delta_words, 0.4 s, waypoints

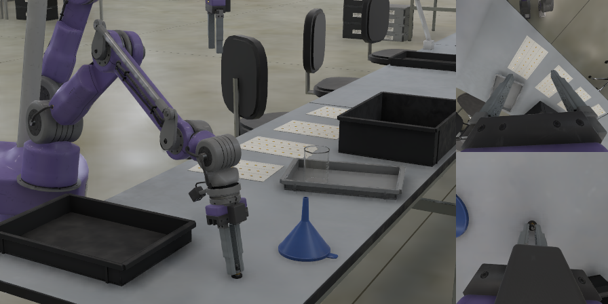R 14 672 1422, 14 98 -15, -74 0 -68, 12. L -36 335 2159, 0 100 0, -26 0 97, 80. Camera 692, 0 29 96, 100 0 0

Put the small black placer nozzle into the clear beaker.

R right 13 up 41 away 33 ccw 6 close 12 L right 12 down 15 near 9 tipnear 8 ccw 7 tipleft 6 close 5
